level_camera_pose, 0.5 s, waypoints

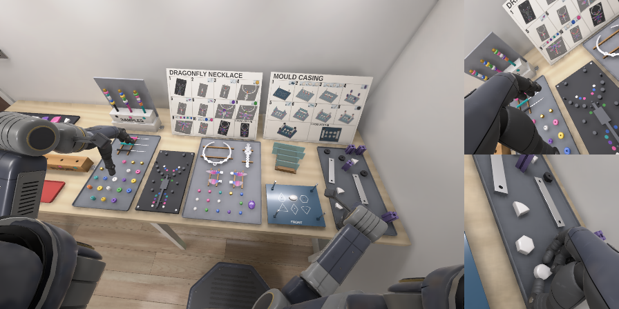R 408 661 210, 0 100 0, 82 0 57, 14, tips 17 27 106, 17 67 107, 6 44 74, -10 40 66, -21 39 60. L -333 434 328, 0 100 0, -9 0 -100, 96, tips 15 12 123, 21 -106 124, 4 -106 125, -13 -107 122, -28 -104 102. Base. Camera 664, 0 79 61, 100 0 0
R602665303500600500582500557014t500500500i500500500m500500500r500500500l500500500 L417608332500600500491500400096t500500500i500500500m500500500r500500500l500500500 B500500500

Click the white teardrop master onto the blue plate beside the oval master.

R602665303500600500582500557008t500504500i500495500
